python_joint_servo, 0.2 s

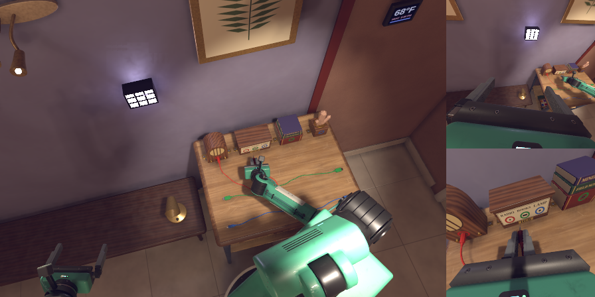R joints -3 10 -12 86 -40 -49 -111, 566 -345 893, 67 -46 -58, -57 -82 -1, 11. L joints -1 70 27 129 -87 64 -9, 500 367 1445, 68 -52 -53, -64 -76 -8, 110. Torso joints 928. Base. Camera 92 154 2381, 37 -26 -89, -64 -77 -5
right.servo_j([-0.052, 0.180, -0.210, 1.502, -0.705, -0.862, -1.930])
right.gripper.move(0.011)
left.servo_j([-0.021, 1.220, 0.473, 2.248, -1.520, 1.118, -0.160])
left.gripper.move(0.110)
torso.move(0.928)
base.move(0.000, 0.000, 0.000)

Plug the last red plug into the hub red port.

right.servo_j([0.003, 0.234, -0.256, 1.417, -0.622, -0.744, -1.975])
right.gripper.move(0.000)
